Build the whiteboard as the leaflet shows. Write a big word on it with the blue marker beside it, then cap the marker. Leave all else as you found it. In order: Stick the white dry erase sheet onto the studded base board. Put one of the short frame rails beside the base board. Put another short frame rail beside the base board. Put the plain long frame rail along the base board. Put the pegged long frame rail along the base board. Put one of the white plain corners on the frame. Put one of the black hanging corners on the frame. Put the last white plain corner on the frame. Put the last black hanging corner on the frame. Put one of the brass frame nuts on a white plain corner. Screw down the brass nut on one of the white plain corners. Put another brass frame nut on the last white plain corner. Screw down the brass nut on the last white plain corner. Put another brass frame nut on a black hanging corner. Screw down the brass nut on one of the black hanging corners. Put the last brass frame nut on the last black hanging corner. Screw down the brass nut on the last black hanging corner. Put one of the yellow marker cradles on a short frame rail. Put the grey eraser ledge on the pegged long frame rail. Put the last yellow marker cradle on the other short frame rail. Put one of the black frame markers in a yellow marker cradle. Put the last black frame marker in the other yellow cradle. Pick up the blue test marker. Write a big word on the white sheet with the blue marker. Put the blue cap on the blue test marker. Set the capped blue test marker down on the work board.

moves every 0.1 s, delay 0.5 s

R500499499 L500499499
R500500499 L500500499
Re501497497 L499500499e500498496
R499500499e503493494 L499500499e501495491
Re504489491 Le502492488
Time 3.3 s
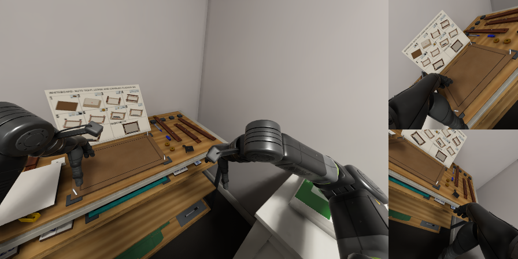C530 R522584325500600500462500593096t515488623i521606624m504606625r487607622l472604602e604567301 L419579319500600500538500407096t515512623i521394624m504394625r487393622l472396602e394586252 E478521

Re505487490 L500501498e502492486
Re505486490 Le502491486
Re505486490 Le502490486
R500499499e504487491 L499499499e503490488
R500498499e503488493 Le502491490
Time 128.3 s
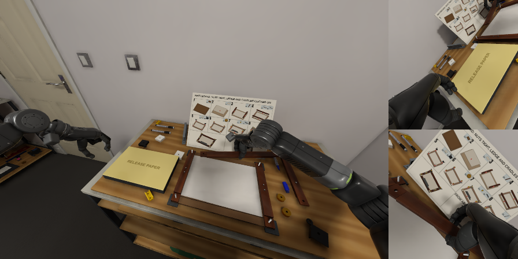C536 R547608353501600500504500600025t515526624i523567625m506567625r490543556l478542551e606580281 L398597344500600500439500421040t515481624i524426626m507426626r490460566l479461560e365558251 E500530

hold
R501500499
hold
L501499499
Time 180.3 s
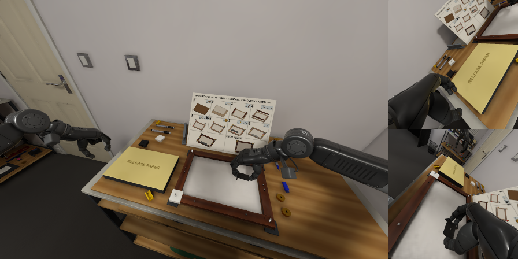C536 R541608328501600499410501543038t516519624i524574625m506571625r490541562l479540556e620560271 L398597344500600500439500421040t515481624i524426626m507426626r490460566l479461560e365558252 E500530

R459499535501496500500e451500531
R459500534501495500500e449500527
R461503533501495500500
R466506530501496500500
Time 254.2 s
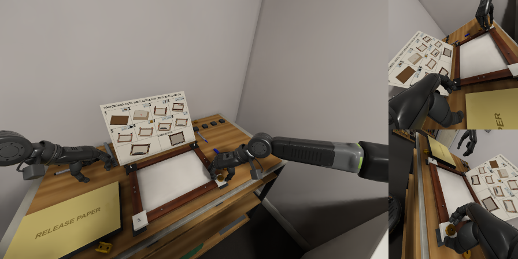C536 R525618329500600501403500524035t517521625i524571626m507571625r490540565l478540556e611549283 L410598320500600500439500421051t515487624i524420626m506420626r490460566l479461560e360554232 E500530

R507480514500492500500t500497500i500504500m500503500
R511485521500487500500l501499501
R514493526500484500500
R514499527500483500500
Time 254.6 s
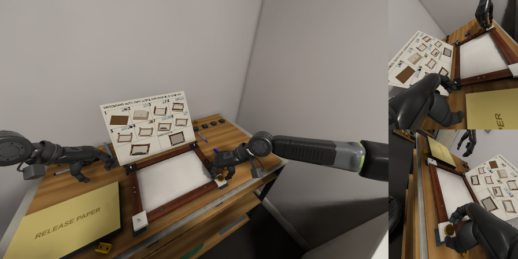C536 R525616329500600500403500524033t515523624i524571625m507571625r490540566l478540558e611549282 L410598319500600500439500421051t515487624i524420626m506420626r490460566l479461560e360554232 E500530

R514505526500484500500t500499500
R512510522500486500500e481509516
R509513515500490500500
R505513509500494500500
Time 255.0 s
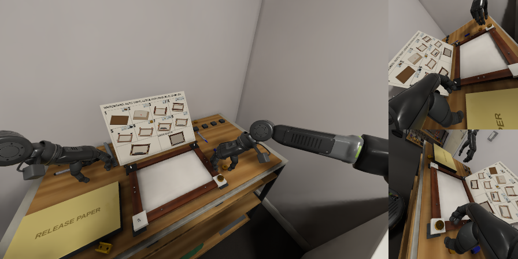C536 R529609337500600501400500507039t515520624i524574625m507574625r490540566l479539560e608550285 L410598319500600500439500421051t515487624i524420626m506420626r490460566l479461560e360554232 E500530

R503510503500497500500
R502505501
R501502499
hold
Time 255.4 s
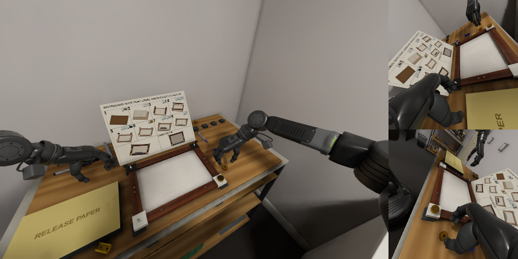C536 R534613346500600500401500487040t515519624i524575625m507574625r490540566l479539560e601554290 L410597319500600500439500421051t515487624i524420626m506420626r490460566l479461560e360554232 E500530

hold
hold
R502502499501500500500
R502506498
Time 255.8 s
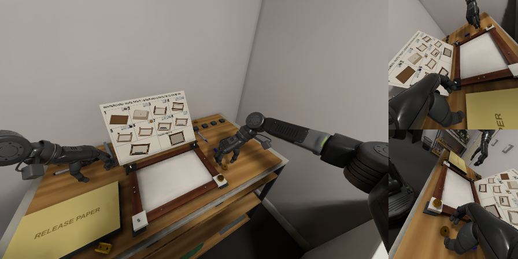C536 R534616347500600500401500484040t515519624i524575625m507574625r490540566l479539560e600556292 L410597319500600500439500421051t515487624i524420626m506420626r490460566l479461560e360554232 E500530

R503510498
R503513498
R502513499
R501511499
R501506499
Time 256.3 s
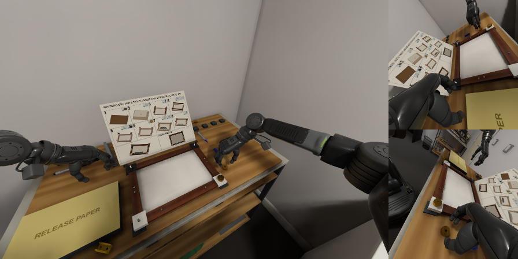C536 R535617347500600500401500484040t515519624i524575625m507574625r490540566l479539560e600556291 L410597319500600500439500421051t515487624i524420626m506420626r490460566l479461560e360554232 E500530

R501504499
R501502499
hold
hold
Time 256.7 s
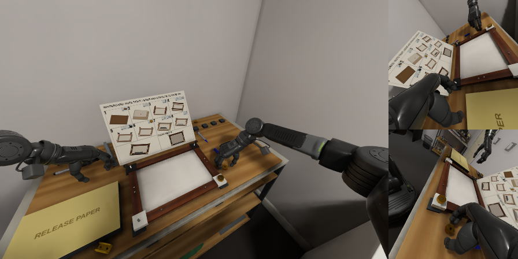C536 R535622347500600500401500484040t515519624i524575625m507574625r490540566l479539560e600559291 L410597319500600500439500421051t515487624i524420626m506420626r490460566l479461560e360554232 E500530

Rt500503500i500497500m500497500
Rt500509500i500492500m500491500
Rt500512500i500488500m500489500
Rt500504499i500498499m499498499l500500499
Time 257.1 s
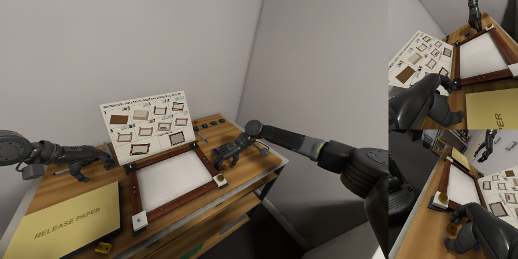C536 R535624347500600500401500484040t515519624i524575625m507574625r490540566l479539560e600561291 L410597319500600500439500421051t515487624i524420626m506420626r490460566l479461560e360554232 E500530

Rt501508498i500496499m499496498r500501498l500500498
Rt501508498r500500497l501500497
hold
Rt500506499r500500497l501501497
Ri499496499m500496499r500500497
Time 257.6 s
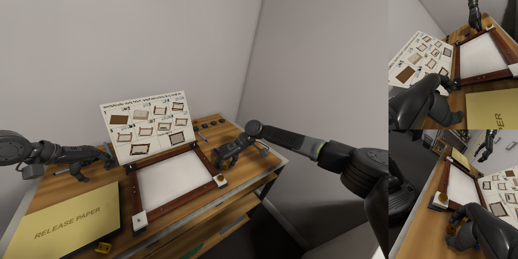C536 R535624347500600500401500484023t515528625i524566626m507566626r490540566l479539560e600561291 L410597319500600500439500421051t515487624i524420626m506420626r490460566l479461560e360554232 E500530

Rt500506498l500500498
Rt500507498r500500497l500500498
Rl500500498
Rt500508498r500501497l500501498
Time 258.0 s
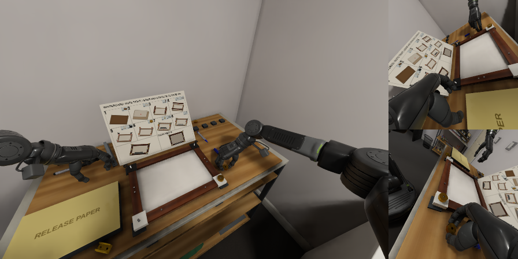C536 R535624347500600500401500484021t516530624i524566625m506566624r490540564l479539557e600561291 L410597319500600500439500421051t515487624i524420626m506420626r490460566l479461560e360554232 E500530

R501497499i499496499r500501497l500501498
R501493499
R500485499i499495499m500496499r500501498l500501499e501490500
R499478498t501509498l500501499e501486500
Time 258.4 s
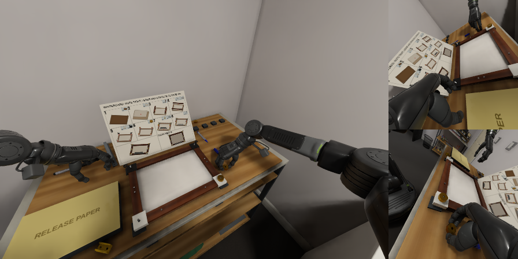C536 R535624347500600500401500484021t515530624i524566625m506565625r490540560l479539554e600561291 L410597319500600500439500421051t515487624i524420626m506420626r490460566l479461560e360554232 E500530

R495473495i500495499r500501499
R488471490500499500500r500502499
R478475483500497499500m500495499
R467482476500496499500t501510498
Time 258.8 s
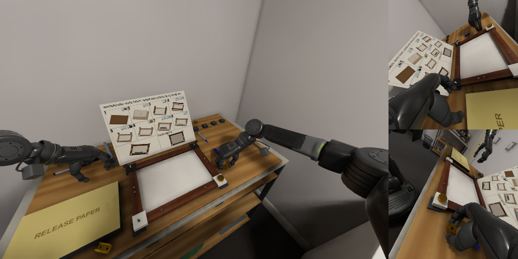C536 R535622347500600501401500484021t515530624i523566625m506565625r490541557l478541552e600560291 L410597319500600500439500421051t515487624i524420626m506420626r490460566l479461560e360554232 E500530

R458490471500495500500e489490507
R454495468500494501500e486492509
R453498467499494500500e482494511
R454499466499494500500e479496512
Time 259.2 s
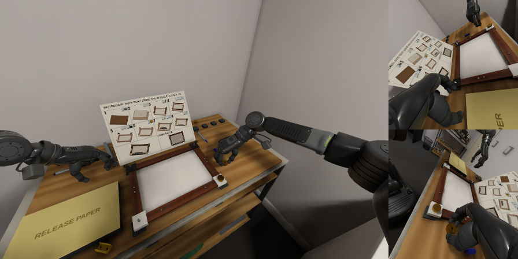C536 R530611343500600501402500482020t515530624i524566625m506565625r490543556l478542551e600553291 L410597319500600500439500421051t515487624i524420626m506420626r490460566l479461560e360554232 E500530

R454498467500494501500e477495512
R453499466500494501500
R454499466500494500500
R454498467500494500500
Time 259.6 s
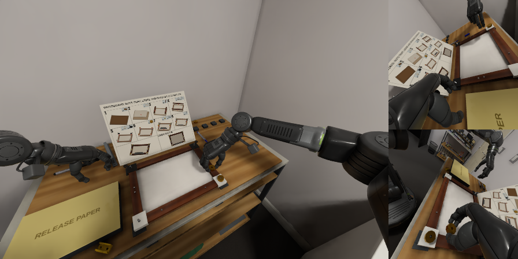C536 R514608332501600501403501476020t515530624i524566625m506565625r490543556l478542551e597550293 L410597319500600500439500421051t515487624i524420626m506420626r490460566l479461560e360554232 E500530

R454499467500494500500e462495512
R454499467500494501500e460493510
R454499467500495501500e459493508
R453499466500495501500e454497507
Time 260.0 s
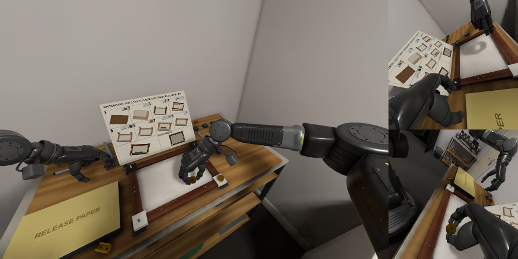C536 R494608319501600500405501467020t515530624i524566625m506565625r490543556l478542551e587548298 L410597319500600500439500421051t515487624i524420626m506420626r490460566l479461560e360554232 E500530

R457501468500495500500e454500505
R460503471500495500500e457501502
R470506478500496500500e466503500
R481507485500497501500e477506500
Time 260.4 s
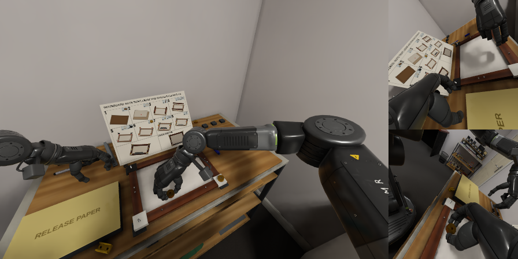C536 R472609304501600500409501458020t515530624i524566625m506565625r490543556l478542551e567546304 L410598319500600500439500421051t515487624i524420626m506420626r490460566l479461560e360554232 E500530

R492507493e489505500
R498504497
R500502499
hold
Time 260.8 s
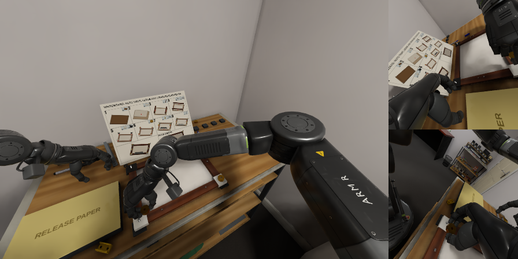C536 R455611292502600500412502452020t515530624i524566625m506565625r490543556l478542551e551546306 L410598319500600500439500421051t515487624i524420626m506420626r490460566l479461560e361554232 E500530

R501499499
hold
hold
hold
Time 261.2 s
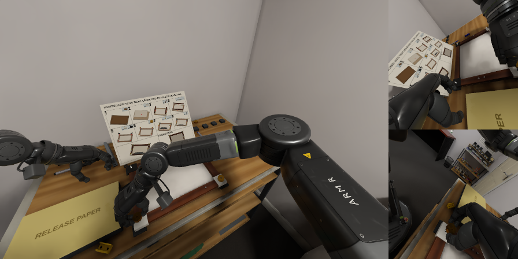C536 R453613290501600500413501451020t515530624i524566625m506565625r490543556l478542551e548548306 L410597319500600500439500421051t515487624i524420626m506420626r490460566l479461560e361554232 E500530

hold
R501500499
R501501499
R501503499
R501504499
R501504499
R501503500
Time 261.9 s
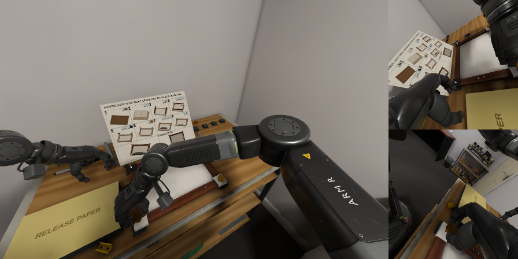C536 R453613290501600500413501451020t515530624i524566625m506565625r490543556l478542551e548548306 L410598319500600500439500421051t515487624i524420626m506420626r490460566l479461560e361554232 E500530

Rt502510497m500494497
hold
hold
R501500499t501518494i498490497m500491496r499500501
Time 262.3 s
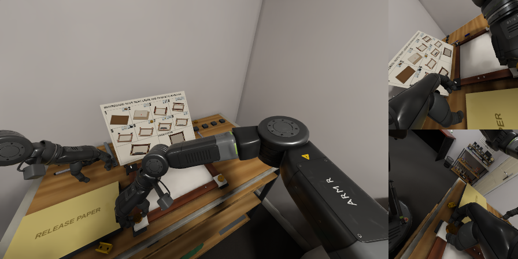C536 R453615290501600500413501451020t515530624i524566625m506565625r490543556l478542551e548549306 L410598319500600500439500421051t515487624i524420626m506420626r490460566l479461560e361554232 E500530

R501501499t502529488i498485495m500486494l501500501
R501502499t503533485i497482494m499484493
R501502499t502525490i498487496m499488495l501500500
R501501499t501508498i499496499m500496499l500500499
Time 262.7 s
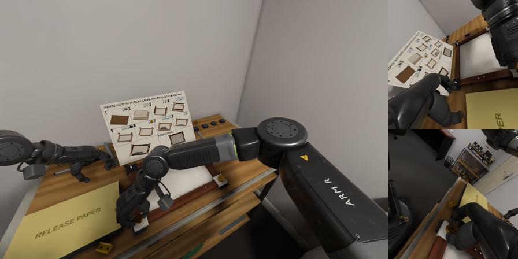C536 R453616291501600500413501451020t516530624i524566625m506564625r490543556l478542551e548549306 L410598319500600500439500421051t515487624i524420626m506420626r490460566l479461560e361554232 E500530

Rt500498500i500501500m501501500r500500499
Rt500498500m501502500
Rt500498500i500502500m500502500
Rt500498500i500502500m500503500
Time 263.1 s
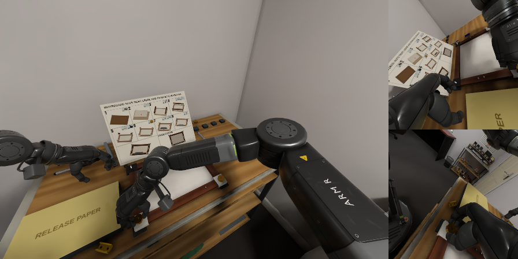C536 R453617291501600500413501451018t516532624i524566625m506564624r489543557l479542552e548550306 L410598319500600500439500421051t515487624i524420626m506420626r490460566l479461560e361554232 E500530

Rt500497500i500503500
Rt500498500i500502500m500502500
Rt500498500i500499500r500500502l500499501
R501499499t500498500i500499500r500500504l501498505
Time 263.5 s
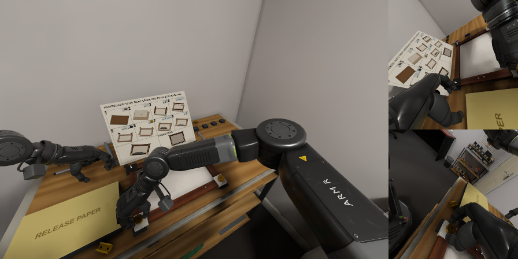C536 R453617291501600500413501451022t516529624i524567625m506565625r490543556l478541551e548550306 L410598319500600500439500421051t515487624i524420626m506420626r490460566l479461560e361554232 E500530

R501500499500497501500m500501500r500499503l500499504
R500500499500480501500i500501500r500498506e492526500
R500500500500463501500r500499504l501499504e479545497
R500500500500453500500l501499504
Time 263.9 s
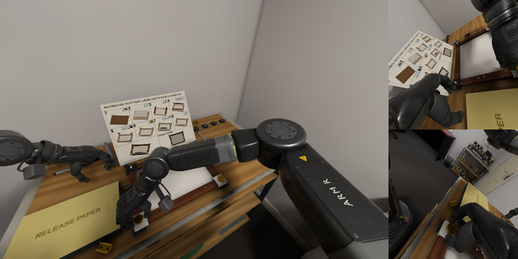C536 R453617290501600500413501451028t516526624i524570625m506569625r490543556l478541551e548550306 L410598319500600500439500421051t515487624i524420626m506420626r490460566l479461560e361554232 E500530

R500499499500455500500t499499500r500500502l501499504
R499499496500471500500r500500502
R500499492500488500500
R506499488r500499501
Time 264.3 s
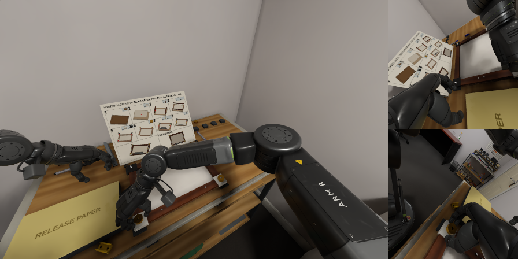C536 R453617291500600500423500436030t516525624i524569625m506569625r490541562l478540555e547554306 L410597319500600500439500421051t515487624i524420626m506420626r490460566l479461560e361554232 E500530

R511499483
R506500479t502503500r500499501
R496500478t503505500m500500501
R486499483t501506500
